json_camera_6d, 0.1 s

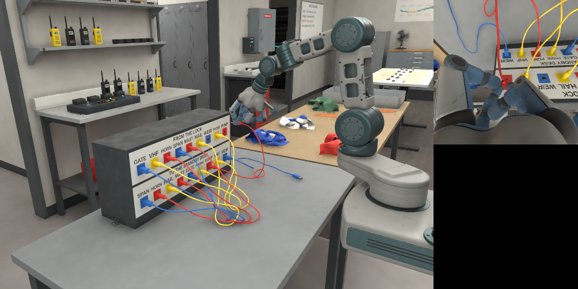R 93 -84 1329, -38 73 57, -92 -27 -27, 21, tips 0 -25 127, -23 0 98, 0 15 155, -20 0 157. Base. Camera 571, -2 -95 -31
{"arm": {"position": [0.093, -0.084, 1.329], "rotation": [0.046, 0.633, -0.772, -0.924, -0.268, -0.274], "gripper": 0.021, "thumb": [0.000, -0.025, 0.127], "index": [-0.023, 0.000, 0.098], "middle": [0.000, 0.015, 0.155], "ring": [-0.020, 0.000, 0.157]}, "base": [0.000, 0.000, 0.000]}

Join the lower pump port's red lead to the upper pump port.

{"arm": {"position": [0.087, -0.057, 1.340], "rotation": [-0.031, 0.633, -0.773, -0.936, -0.290, -0.200], "gripper": 0.006, "thumb": [0.000, -0.025, 0.127], "index": [-0.023, 0.000, 0.098], "middle": [0.000, -0.003, 0.144], "ring": [-0.004, 0.000, 0.148]}, "base": [0.000, 0.000, 0.000]}
